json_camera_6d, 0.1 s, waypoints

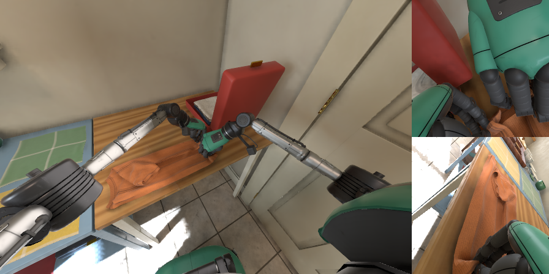R 14 76 591, -14 52 84, -94 21 -29, 0, tips 13 49 121, 19 57 126, 2 56 125, -12 51 122, -28 53 110. L -36 16 649, -2 69 72, -87 34 -36, 0, tips 16 -43 122, 22 -58 125, 4 -57 124, -13 -52 122, -27 -54 110. Base. Head -17 38. Camera 1280, 4 -70 -71
{"right": {"position": [0.014, 0.076, 0.591], "rotation": [0.321, 0.831, -0.455, -0.936, 0.205, -0.286], "gripper": 0.000, "thumb": [0.013, 0.049, 0.121], "index": [0.019, 0.057, 0.126], "middle": [0.002, 0.056, 0.125], "ring": [-0.012, 0.051, 0.122], "little": [-0.028, 0.053, 0.110]}, "left": {"position": [-0.036, 0.016, 0.649], "rotation": [0.498, 0.632, -0.594, -0.867, 0.344, -0.360], "gripper": 0.000, "thumb": [0.016, -0.043, 0.122], "index": [0.022, -0.058, 0.125], "middle": [0.004, -0.057, 0.124], "ring": [-0.013, -0.052, 0.122], "little": [-0.027, -0.054, 0.110]}, "base": [0.000, 0.000, 0.000], "head": [-0.301, 0.660]}

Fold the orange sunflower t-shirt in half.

{"right": {"position": [0.015, 0.077, 0.593], "rotation": [0.321, 0.827, -0.461, -0.936, 0.202, -0.290], "gripper": 0.000, "thumb": [0.019, 0.068, 0.110], "index": [0.020, 0.039, 0.118], "middle": [0.004, 0.048, 0.121], "ring": [-0.012, 0.052, 0.122], "little": [-0.028, 0.054, 0.110]}, "left": {"position": [-0.035, 0.017, 0.651], "rotation": [0.498, 0.634, -0.592, -0.867, 0.346, -0.359], "gripper": 0.000, "thumb": [0.020, -0.071, 0.107], "index": [0.020, -0.040, 0.118], "middle": [0.005, -0.050, 0.121], "ring": [-0.013, -0.053, 0.122], "little": [-0.027, -0.054, 0.110]}, "base": [0.000, 0.001, 0.000], "head": [-0.298, 0.661]}
